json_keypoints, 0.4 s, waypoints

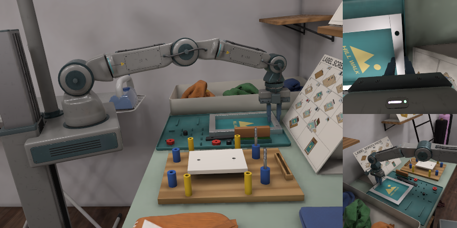R 779 -70 827, 0 0 -100, 93 -37 0, 24. Base. Camera 148 -1045 1256, 20 93 -32, 96 -25 -10
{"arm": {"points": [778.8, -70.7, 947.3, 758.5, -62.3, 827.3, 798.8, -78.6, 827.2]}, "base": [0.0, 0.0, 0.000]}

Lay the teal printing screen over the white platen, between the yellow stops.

{"arm": {"points": [771.5, -79.8, 1040.5, 762.0, -75.8, 920.6, 780.9, -83.4, 920.5]}}
